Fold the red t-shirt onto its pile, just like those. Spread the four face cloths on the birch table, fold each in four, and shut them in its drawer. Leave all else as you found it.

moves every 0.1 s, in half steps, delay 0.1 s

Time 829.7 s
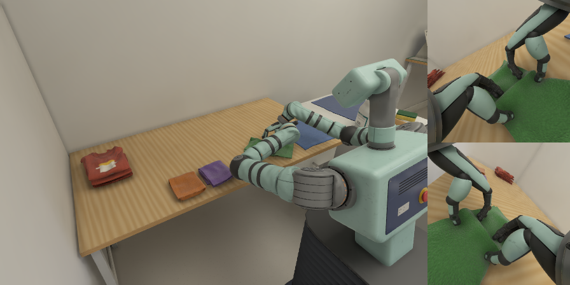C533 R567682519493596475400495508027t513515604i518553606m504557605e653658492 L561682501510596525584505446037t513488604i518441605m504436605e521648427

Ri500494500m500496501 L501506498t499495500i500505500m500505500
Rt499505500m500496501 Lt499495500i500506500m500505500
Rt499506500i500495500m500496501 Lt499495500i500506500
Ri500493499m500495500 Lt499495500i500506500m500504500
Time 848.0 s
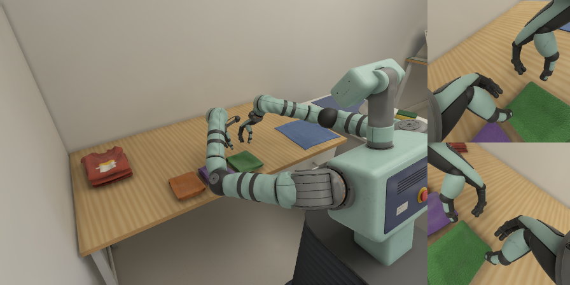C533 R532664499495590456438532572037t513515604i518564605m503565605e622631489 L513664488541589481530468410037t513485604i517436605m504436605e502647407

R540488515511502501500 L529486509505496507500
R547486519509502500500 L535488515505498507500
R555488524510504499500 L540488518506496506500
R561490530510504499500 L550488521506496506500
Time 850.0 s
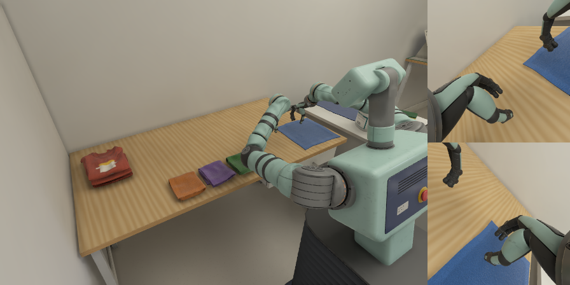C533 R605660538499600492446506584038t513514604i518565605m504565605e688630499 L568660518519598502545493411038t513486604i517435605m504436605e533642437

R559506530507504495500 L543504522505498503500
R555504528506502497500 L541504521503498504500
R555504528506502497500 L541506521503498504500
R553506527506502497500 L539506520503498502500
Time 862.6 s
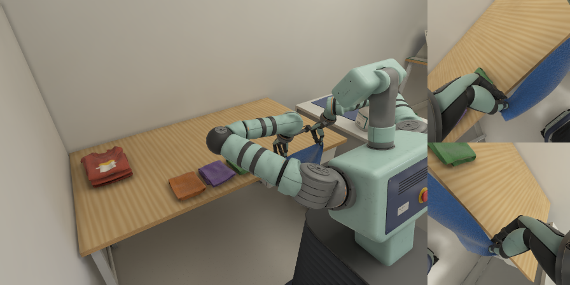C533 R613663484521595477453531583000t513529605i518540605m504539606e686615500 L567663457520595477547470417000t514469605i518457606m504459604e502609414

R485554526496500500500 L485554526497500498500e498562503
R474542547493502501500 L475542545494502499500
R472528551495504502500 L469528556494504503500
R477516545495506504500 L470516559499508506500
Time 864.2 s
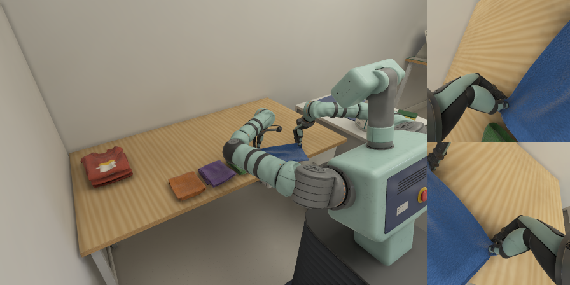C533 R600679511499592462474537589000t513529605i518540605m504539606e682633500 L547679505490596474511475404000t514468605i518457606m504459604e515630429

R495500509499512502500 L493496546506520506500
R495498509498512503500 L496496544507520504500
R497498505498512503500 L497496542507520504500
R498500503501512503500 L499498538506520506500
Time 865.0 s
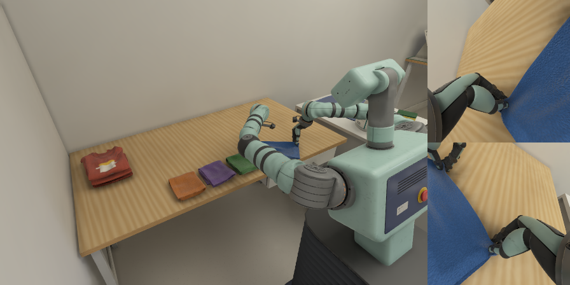C533 R598680515489591461489538592000t513529605i518540605m504539606e681634501 L545680525478596484484481403000t514468605i519457606m504459604e529632438

R498498499501508503500 L504498525503516502500
R498498499499508502500 L503498520503514502500
L501498510
hold
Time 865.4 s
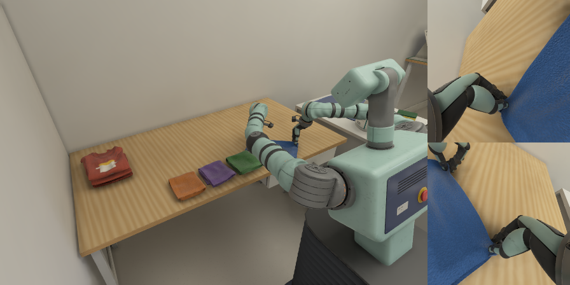C533 R598680515485591462495538592000t513529605i518540605m504539606e680634501 L546680531475596489474482405000t514468605i519457606m504459604e538631441

hold
L498496495
Rt504536481m501487492
Rt502525489i498487493m500496496 L500496496t502477488i498515492m500501498
R501494498t500502498i500508500m500513500 L499494497t499500498i499494499m500487501
Rt499485500i500521501m500526501 Lt499518500i499482500m500477501
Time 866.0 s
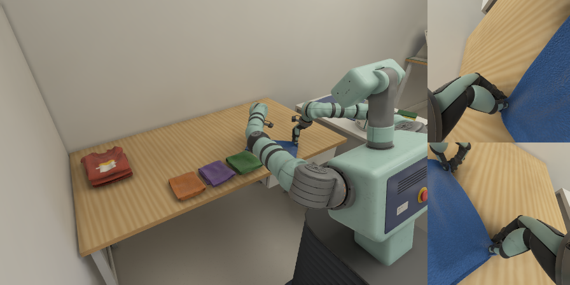C533 R598680515485591462495538592000t513529605i518541605m503539606e680634501 L546680531475596489474483405000t514468605i518457606m504459604e539631442

R500494500t500481500i500521500m501522500 L500494496t499521500i500479499m500478501
R500494500t500481500i499521499m501515499 L502492497t500521500i500480499m500484500
R500492500t500491500i499510499m500507499 L502492497t500509499i500491499m500494500
Rt500498500i500503500 L502492497t500502500
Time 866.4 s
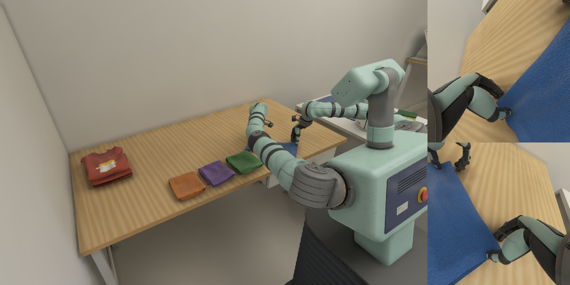C533 R598680516485591462495538592035t513515605i518563606m504562606e681634501 L546680532475596489474483405036t513485604i517437605m503436605e539630442

R501494498m500502500
R500494500 L499494497i500501501
R500494500 L499494497
hold
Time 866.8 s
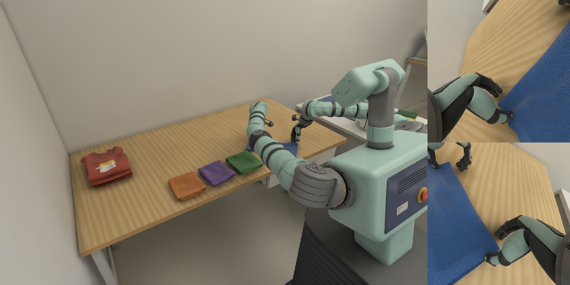C533 R598679516485591462495538592041t513513605i518566606m504566605e681633501 L547679532475596489474483405041t513488604i517434605m503434605e540630442

hold
hold
R499478497t500497500i500503500m500503500 L501478494t500505500i500494499m500494500
R498460499 L501462494t500507500i500493499m500493500
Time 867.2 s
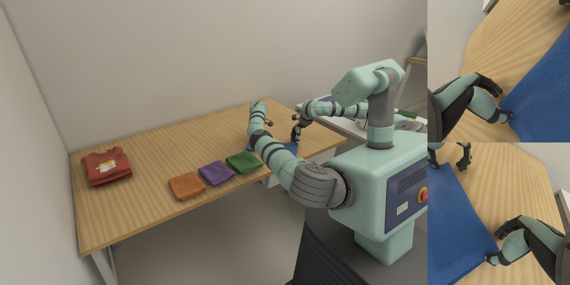C533 R598679516485591462495538592040t513513605i518566606m504566605e681633501 L547679533475596489474483405041t513487604i517434606m503434605e541630443

R498458499 L500458491i500494500
R498464499 L501464489
R497472501 L501472489
R496480503502498501500 L502480488501498498500
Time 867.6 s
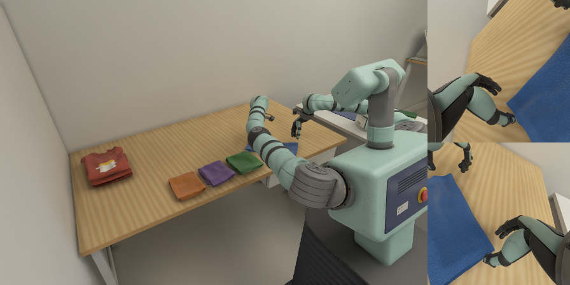C533 R598671517485591462495538592046t513510605i518568606m504569605e680628501 L547671532475596489474483405054t513494604i517427605m503428605e539626442

R496484503502496501500e493508501 L502484485502494497500
R494484503504494500500 L501484482500492496500
R493484505506490501500 L503484479501490494500
R493484505506488501500 L503484474502488492500
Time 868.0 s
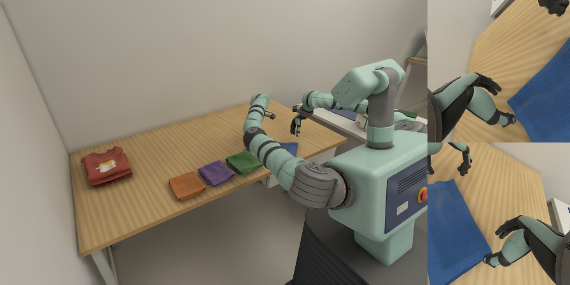C533 R597668518486592463491535593046t513510605i518569606m504569605e679628502 L548668529478597489478484404054t513494604i517427606m503428605e535626441

R491486504508484502500 L500486470502484492500
R490486506510482503500 L501488469503480490500
R490488506510480503500 L502488464504476489500
R487490507511478504500 L501488462503474486500
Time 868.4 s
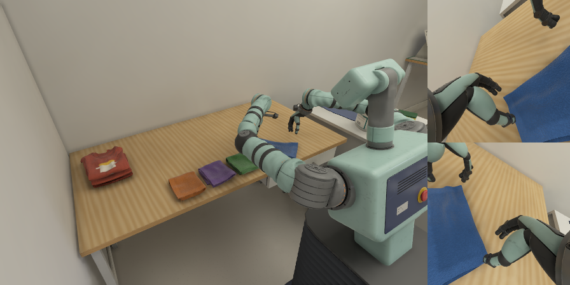C533 R595665520488594467478530593046t513510605i518569606m504569605e679629502 L548665523486598489490488401054t513494604i517427606m503428605e527627437

R487490507513474505500 L503490458504474484500
R489490508513472505500 L504490456506472485500
R488492509514472508500 L502492455508468486500
R488494509514472508500 L502494455509468484500e464500471
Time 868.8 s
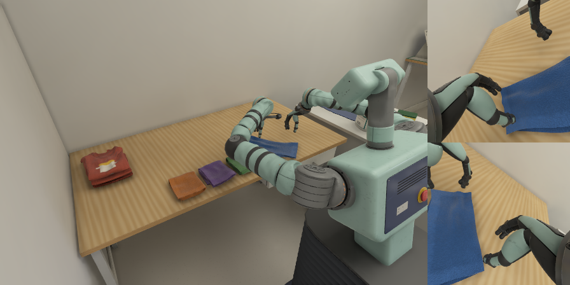C533 R592664523491596474458520589046t513510605i518569606m504569605e679631501 L549664515499600493511493401054t513494604i517427606m503428605e517628431

R488494509513470510500 L503496454509468484500
R486494508512470511500 L503494454510470487500
R488496509512472511500 L502494455511470488500
R489496508510474510500 L503496458511472488500
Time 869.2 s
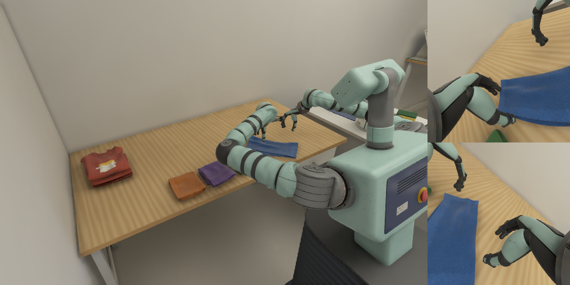C533 R589663526488598481438508578046t513510605i518569606m504569605e680636500 L550663505511599502534498406054t513494604i517427606m503428605e509628424

R490496506509476509500 L503498461510476490500
R493498505508480507500 L503498465508478493500
R496496503506488506500 L502498480505486496500
hold
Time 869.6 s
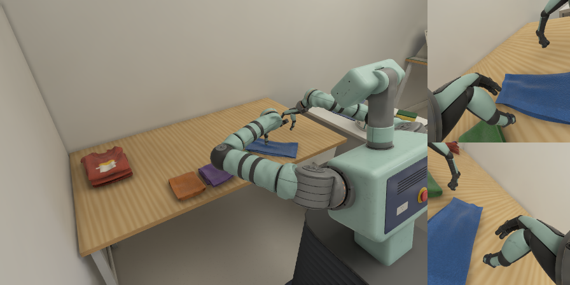C533 R587663528485598486426499567046t513510605i518569606m504569605e680639500 L551663498516598513550503414054t513494604i517428606m503428605e504629418

hold
hold
hold
L500496496
R495496497500496500500 L504496497500498500500
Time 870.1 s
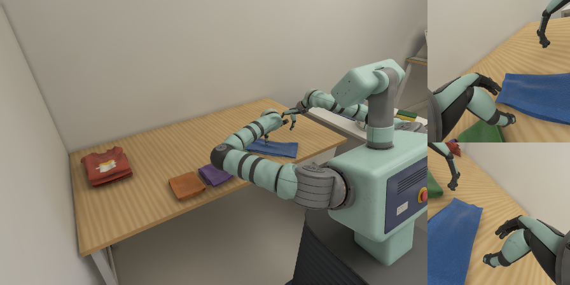C533 R587663528485598486425498566046t513510605i518569606m504569605e681640499 L551663498516598513551503414054t513494604i517427606m503428605e504629418

R490496494499488502500 L509496500501492498500
R484498491499482502500 L512498502501488498500
R482498492499480502500 L517498503503486499500
R480498491499478502500 L517498503503484499500
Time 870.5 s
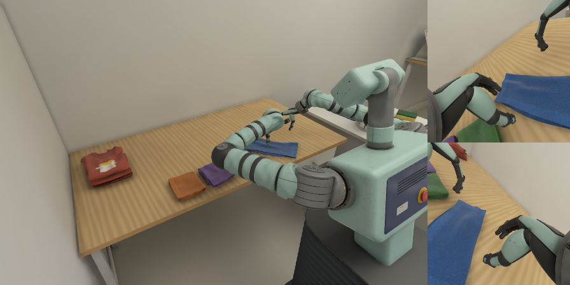C533 R585663527485598484420498560046t513510605i518569606m504569605e679640500 L553663498516598514555502417054t513494604i517427606m503428605e506629420

R478498490499476502500 L517498503503482499500
R478498490499474502500 L519498503503482499500
R478500490499474502500 L520500502501482498500
R478502490498476503500 L519502503503482499500
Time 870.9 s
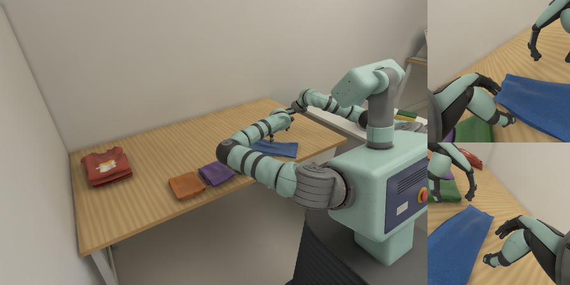C533 R580664525487597481410497544046t513510605i518569606m504569605e673642500 L557664500515597518566504425054t513494604i517427606m503428605e510628424

R478502490499476502500 L519502503503484499500
R480502491499478502500 L517502503503484499500
R480502491499480502500 L515502502503484499500
R484504491499482502500 L513506501503488499500
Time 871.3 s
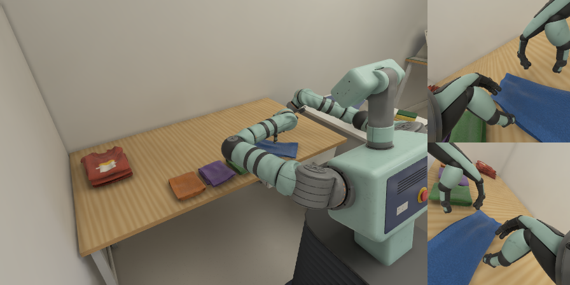C533 R575665524490597477404496527046t513510605i518569606m504569605e667643500 L560665501513597521575504434054t513494604i517427606m503428605e515627429

R486506492499484502500 L512508500502490501500
R488508493499486502500 L511506501500490500500
R490508494500488500500 L509506500501492498500
R493508496500492500500 L507508499503494499500
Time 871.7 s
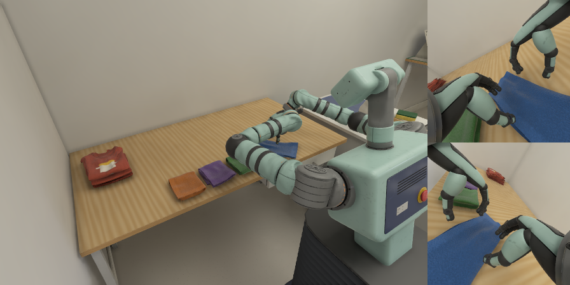C533 R572667523492596475401495514046t513510605i518569606m504569605e662644500 L563667502511597523581505441054t513494604i517427606m503428605e518627432

R496508495500496500500 L504508497502496501500
R497510496500498500500 L502510497500498500500
R499514497 L501514498
R499520497 L501520498
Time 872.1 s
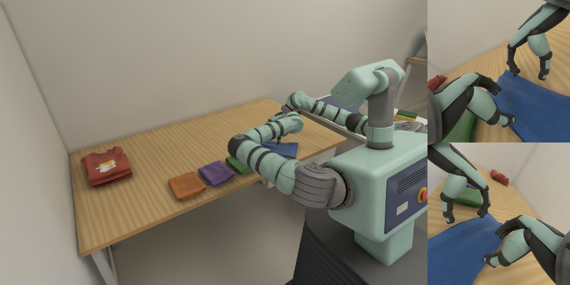C533 R571670522493596474401495510046t513510605i518569606m504569605e660645499 L564670502511596525583505444054t513494604i517427606m503428605e520629433

R499528497 L499528497
R499530497 L499532497
R501528498 L499530497
R502520497 L502520497
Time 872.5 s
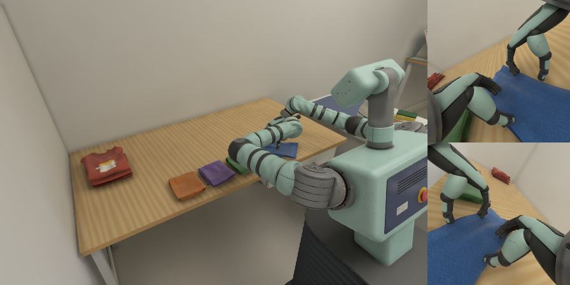C533 R571676522493596474401495510046t513510605i518569606m504569605e660649498 L564676502511596524583505444054t513494604i517427606m503428605e520633432

hold
R499498497
L499496497
hold
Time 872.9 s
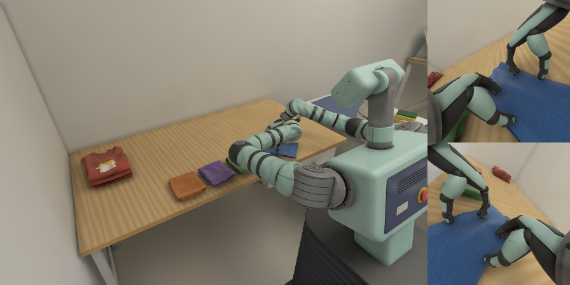C533 R571679522493596474401495510046t513510605i518569606m504569605e660650497 L564679502511596524583505444054t513494604i517427606m503428605e521635432

hold
hold
L500496500
hold
hold
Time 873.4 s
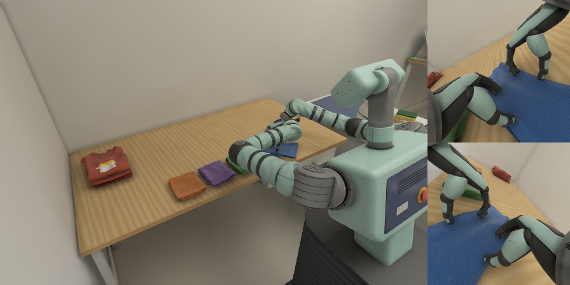C533 R571679522493596474401495510046t513510605i518569606m504569605e660650497 L564679503511596524583505444054t513494604i517427606m503428605e521635432

hold
R502498497 L501498498
R500502496 L501502498
R500504496 L501504498
R500504496 L501504498
R500504496 L503504499
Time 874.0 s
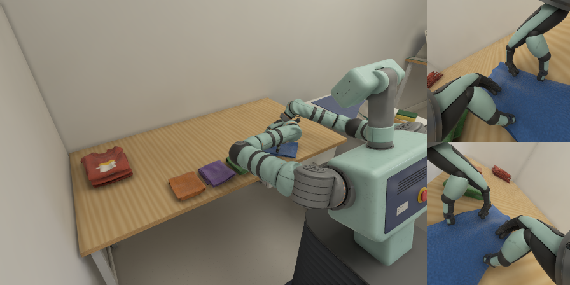C533 R571680522493596474401495510046t513510605i518569606m504569605e660651497 L564680503511596524583505444054t513494604i517427606m503428605e521636432

R498504495 L503504499
R498504495 L500504500
R500506496 L500504500
R500506496 Lm500500501
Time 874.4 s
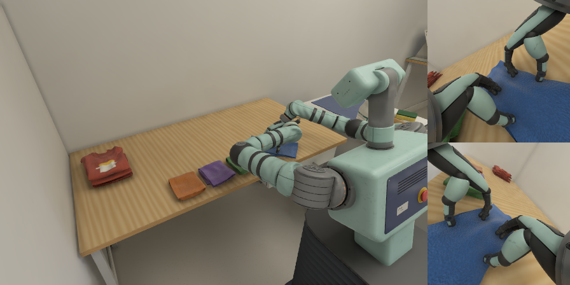C533 R570681521493596474401495510046t513510605i518569606m504568605e660651497 L565681503511596524583505444054t513494604i517427606m503428605e521636432

R499506497
L500504500
R501506498m499501501
L500504500
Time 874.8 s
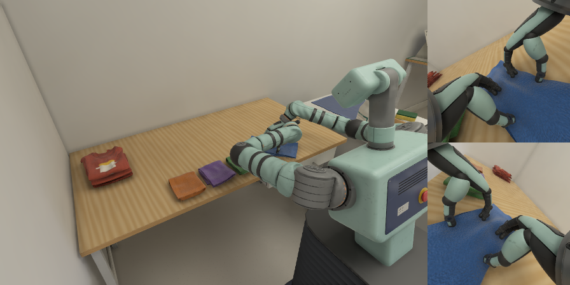C533 R570682521493596474401495510045t513510604i518569606m504568605e659652497 L565682503511596525583505444054t512494604i517427606m503428605e522637432

hold
Rm500502501
Lm500499501
hold
Rt500505500i500495500m500495500 Lt500494500i500504500m500505500
hold
L500506500i500504500
R502508497t500505500i500494500m500495500 Lt500495500i500504500m500505500
Ri500494500 Lt500495500i500505500m500505500
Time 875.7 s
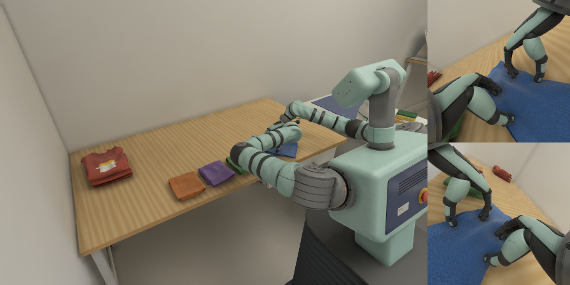C533 R570682521493596474401495510040t513512605i518565606m504565605e659652497 L565682503511596525583505444049t513492604i517431606m503430605e522637432

R501506498t500505500i500494500m500496501 Lt500495500i500505500
Ri500493500m500496501 Lt500495500i500505500m500505500
Rt500505500i500493499m500496500 Li500506500m500505500
R501508498t500505500i500493499m500495500 Lt499495500i500506500
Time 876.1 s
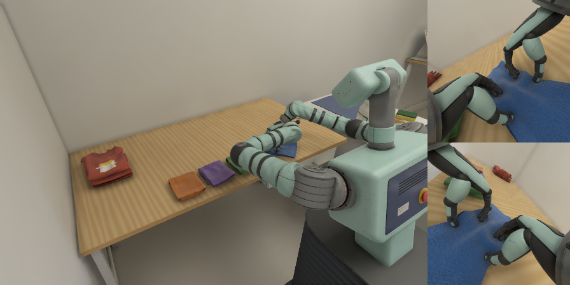C533 R570682521492596474401495510033t513514605i518559606m504561605e659652497 L565682503511596525583505444042t513490604i517436606m504433605e522637432

Rt499505500i500493500m500495500 Lt499495500i500506500m500505500
Rt499506500i500495500 Li500506500
Rt499506500i500494500m499495500 Lt499495500i500506500m500505500
Rt499507499i500493499 Lt499495500i500507499
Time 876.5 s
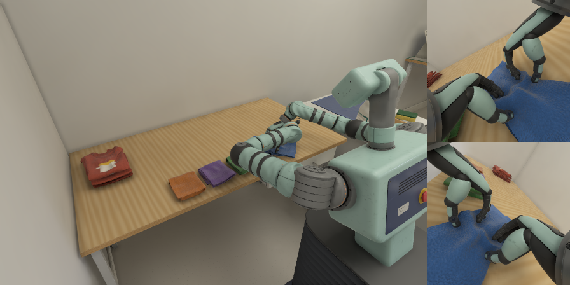C533 R570682521492596474401495510026t513516605i518552606m504558605e659652497 L565682503511596525583505444035t513487604i517443606m504437605e522637432

Rt499507499i500493499m500495500 Lt499495500i500507500m500504501
Rt499507499i500493499m500496500 Lt499495500i500506500m500504501
Ri500494500m500496501 Lt499494500i500505500m500504500
Rt499506500i499494499m500496501 Lt499494500i500507500m499505500
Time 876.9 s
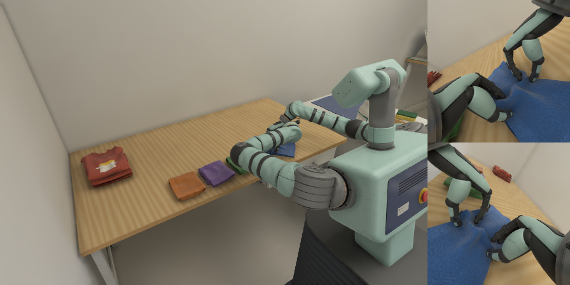C533 R570682521492596474401495510016t513521605i518546606m504553605e659652497 L565682503511596525583505444027t514484605i517450606m504440605e522637432

Ri499494499m500501501 Lt499494500i500507499m499505500
Rt499506500i499494498 Lt499493499i500508498
Rt499508500m500502500 Lt499493500i500508498m500505500
Rt500509498i500495499m500498500 Lt499493499m500505500
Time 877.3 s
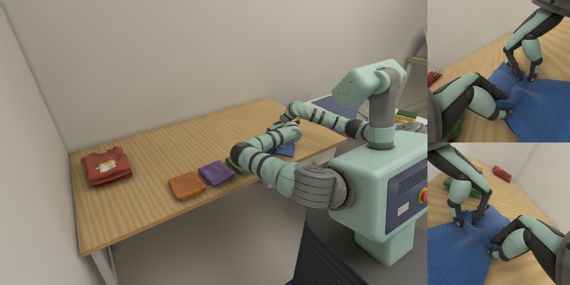C533 R570682521492596474401495510011t513523605i518541605m504552605e659652497 L565682504511596525583505444018t514480605i518456606m503444605e522637432

Rt501522492i498488494m500492498 Lt499498499
Rt503534484i497480489m500488496 Lt499496499i500502499m499500500
Rt504535482i496477487m500487495 Lt500483495i499509496m500504498
R503508499 Lt502470490i498517492m500508497
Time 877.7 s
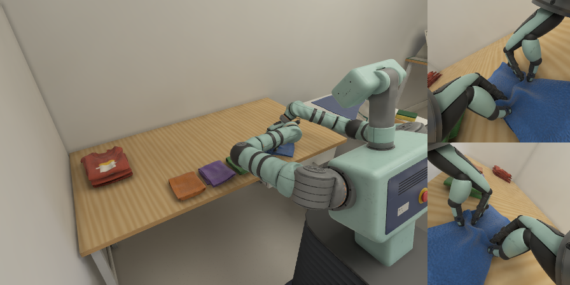C533 R570682521492596474401495510005t514527605i519540605m504549604e659652497 L565682504511596525583505444015t514480605i518458605m504447605e522637432

Rt504535482i496477486 Lt503463483i497523487m500511495
R503510499m501490496 L501506498m500510496
Ri496477486 Li497524487
R503508499 Li497524486m501508497
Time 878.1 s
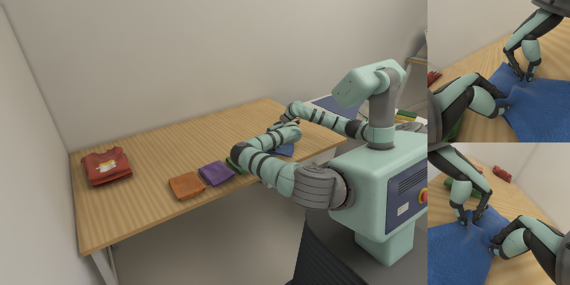C533 R570682521492596474401495510002t513528605i518540605m504547604e659652497 L565682504511596525583505444007t514473604i518458606m503450603e522637432

L499508497t503467484i497525486m501509497
Lt503466483
L501506498m500509497
R503510499t504535482 Li496526485
Lm500510496
hold
hold
R503508499
L501508498
hold
R503510499
hold
L501506498
hold
R503508499 L501508498
hold
hold
L501506498
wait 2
R503496499 L502494497
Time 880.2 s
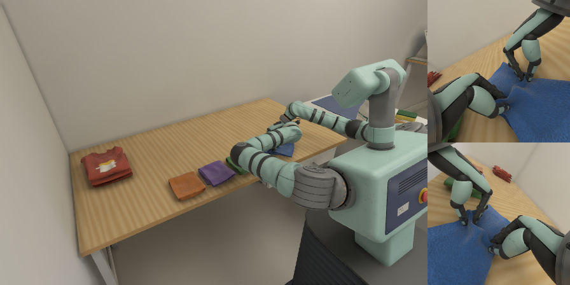C533 R570682521492596474401495510002t513529605i518540605m504546604e659652497 L565682504511596525583505444006t514473604i518458606m503452604e522637432

R503484499 L502480497498498499500
R503472499t504535481m500491496 L499470497
R502460497500498500500 L500462496t503465483
R503456495499498497500 L502458492
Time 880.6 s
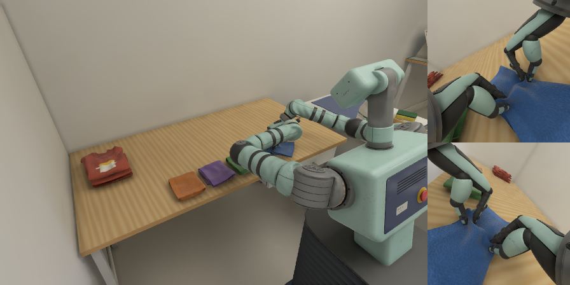C533 R570679521493596474401495510000t513529604i518540605m504542602e660650497 L565679504511596524583504445005t514473604i518458606m503453603e522635433

R503458495 L502458492498500499500
R503458495499500497500 L502458492t503465482
R501460494 L501460494499500497500m501508496
R500474496 L500474496
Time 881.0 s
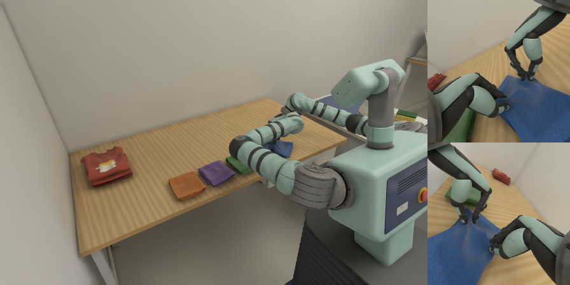C533 R571670521495596474400497509000t513529604i518540605m504541602e660645499 L565670503511597524583504445005t514473604i518457606m503453603e521629433

hold
hold
hold
hold
hold
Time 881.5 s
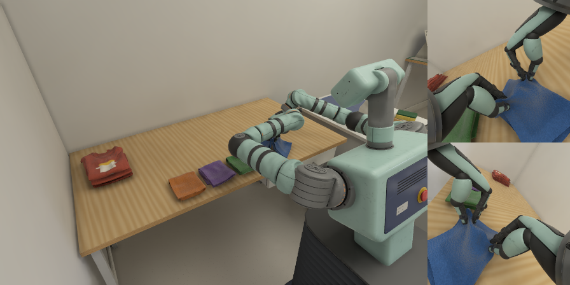C533 R571667520495596473400497509000t513529604i518540605m504541602e660643500 L565667502512596523583503445005t514473604i518457606m504453603e520628433

R502498497
hold
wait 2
R502486492499504497500 L500484491501504498500
R505470487499508497500 L501470487499508497500
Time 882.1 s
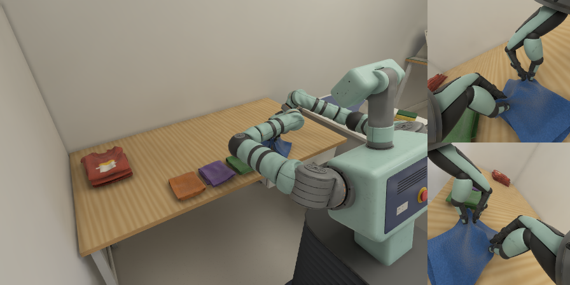C533 R571667520495596473400497509000t513529604i518540605m504541602e660643500 L565667502512596523583503445005t514473604i518457606m504453603e520628433

R505462482499510497500 L500462484497510496500
R507460479498512495500 L499460481497512496500
R508458477498514495500 L498460478498514495500
R507458474497514496500 L498460478498514495500
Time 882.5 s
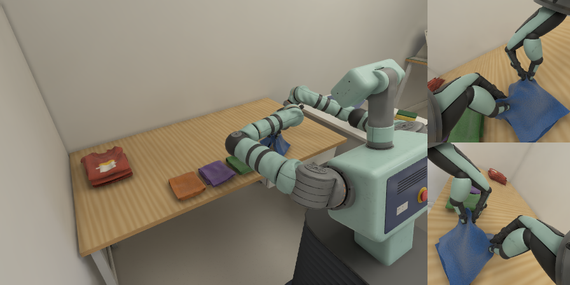C533 R572660517496596473401500517000t513529604i518540605m504542602e663639501 L565659499516596521579500439005t515473604i518457606m504453603e517624431

R508460470496514495500 L499462477498514495500
R510464469497516494500 L499464472497516494500
R512470466497516494500 L499472470497518494500
R511478463495518493500 L500478468497518494500
